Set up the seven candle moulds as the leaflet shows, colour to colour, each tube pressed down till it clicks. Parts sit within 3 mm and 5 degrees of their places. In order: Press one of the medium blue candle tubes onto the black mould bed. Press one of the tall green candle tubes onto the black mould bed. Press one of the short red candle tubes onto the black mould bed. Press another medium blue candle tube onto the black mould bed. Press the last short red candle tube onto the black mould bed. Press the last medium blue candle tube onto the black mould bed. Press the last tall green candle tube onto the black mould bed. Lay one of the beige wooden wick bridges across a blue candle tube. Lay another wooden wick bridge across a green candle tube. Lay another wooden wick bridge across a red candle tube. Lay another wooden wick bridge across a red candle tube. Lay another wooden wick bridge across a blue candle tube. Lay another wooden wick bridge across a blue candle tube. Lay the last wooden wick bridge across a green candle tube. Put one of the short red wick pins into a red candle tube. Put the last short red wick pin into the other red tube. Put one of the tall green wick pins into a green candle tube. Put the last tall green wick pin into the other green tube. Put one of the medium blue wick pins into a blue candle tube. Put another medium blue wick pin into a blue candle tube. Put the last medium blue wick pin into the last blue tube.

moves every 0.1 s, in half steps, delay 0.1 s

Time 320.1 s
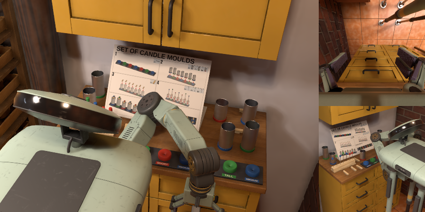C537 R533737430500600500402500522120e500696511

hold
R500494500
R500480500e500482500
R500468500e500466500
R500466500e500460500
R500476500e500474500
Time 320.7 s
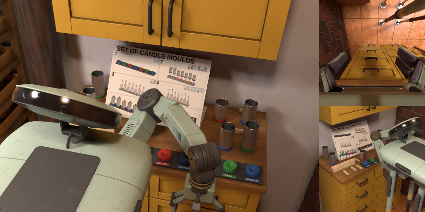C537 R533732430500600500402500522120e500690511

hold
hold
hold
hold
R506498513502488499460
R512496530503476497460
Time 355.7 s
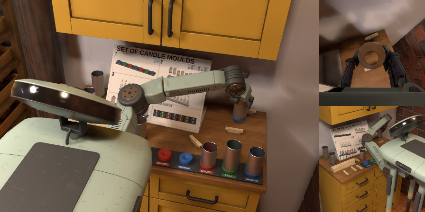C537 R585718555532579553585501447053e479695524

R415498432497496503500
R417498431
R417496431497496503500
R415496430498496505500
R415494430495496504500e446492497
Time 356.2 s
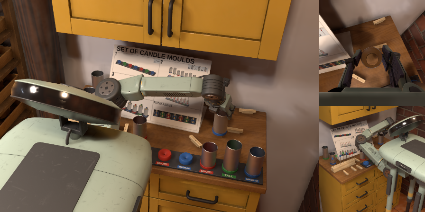C537 R564717538530579553586501449055e460691525

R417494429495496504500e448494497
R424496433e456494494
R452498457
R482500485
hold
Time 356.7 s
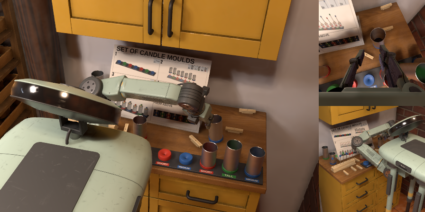C537 R544715522528580553587502451040e447689524

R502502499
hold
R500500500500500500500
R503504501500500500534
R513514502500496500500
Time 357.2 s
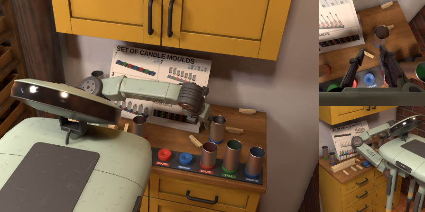C537 R544715521527581552587502451040e447689524

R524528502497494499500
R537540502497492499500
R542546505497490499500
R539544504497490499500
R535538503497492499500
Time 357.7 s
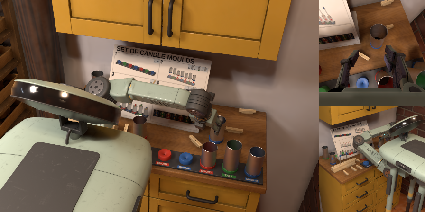C537 R552724522524581553591501458074e457690525

R526528502500494500500
R518520502500496500500
R508510499
R502502499
hold
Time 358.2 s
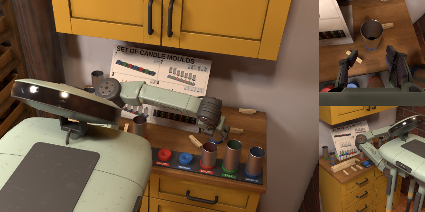C537 R557730523522582553592501461074e461691525

hold
R505504515
R511508532499498498500
R517510543
R517508545
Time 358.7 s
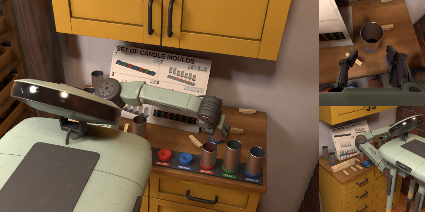C537 R558731526522582553592500462074e461692526

R517508543
R515508539
R512506530
R508504518
hold
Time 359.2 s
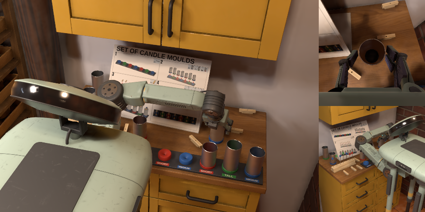C537 R563733536522582553593500462074e462695527

hold
R500500500
R500500500500500500466
hold
R500500500
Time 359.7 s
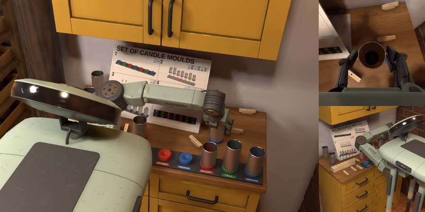C537 R563733537522582553592500462073e463695527

hold
hold
hold
hold
hold
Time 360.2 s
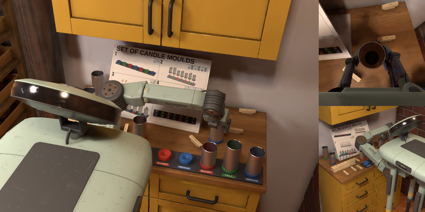C537 R563733537522582553592500462054e463695527

hold
hold
R500482500
R497464497
R482448485499502498500
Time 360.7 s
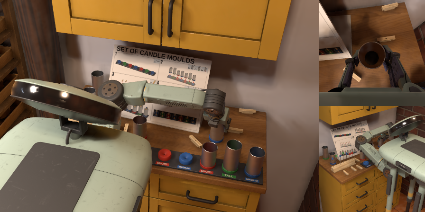C537 R563731537522582553592500462054e463694527

R468446473e473482495
R450448460501502497500e462482494
R438454447502504499500e452482491
R426464439501504502500
R420474434499504503500
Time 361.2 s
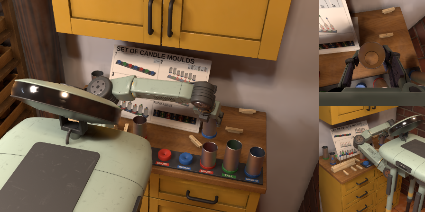C537 R551718527525581553591498459054e455690525

R424488433499506504500
R430498431499506504500
R444502435499504503500
R458504440e485500499
R474506454498502501500
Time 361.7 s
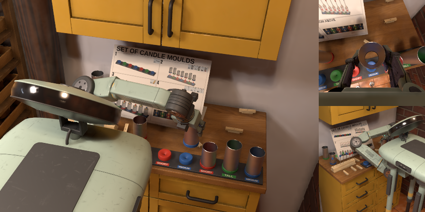C537 R534715510527581552589500455054e442687522

R486506465
R493502479498502501500
hold
R500500500498500501500
hold
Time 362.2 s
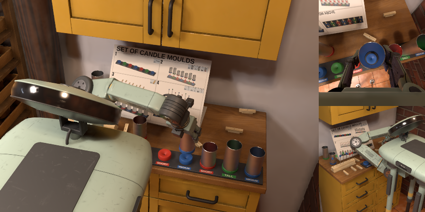C537 R531716504527582551589499454054e441687522

R500502500
R500514500
R500528500
R500540500
R500544500
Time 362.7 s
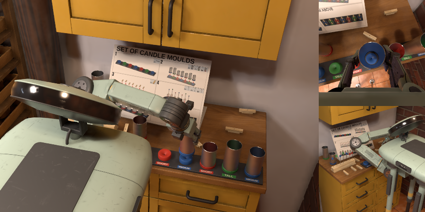C537 R531720504527582551589499454054e441688523

R500540500
R500532500
R500526500
R500524500
R499522498
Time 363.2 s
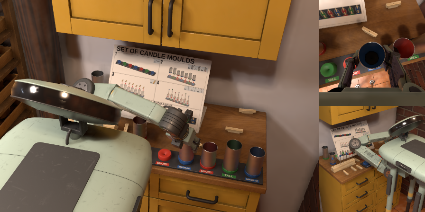C537 R531730504527582551589499454054e440691524

R500522500
R500524500
R501526502
R500524500
hold
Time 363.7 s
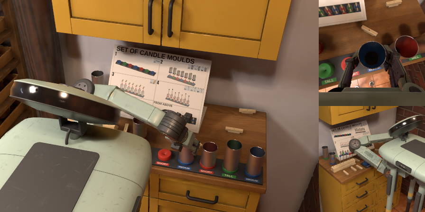C537 R531732504528581552589499454054e440692524

R500512500
R500506500e506506504
R500504500
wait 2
R500500500
R500498500
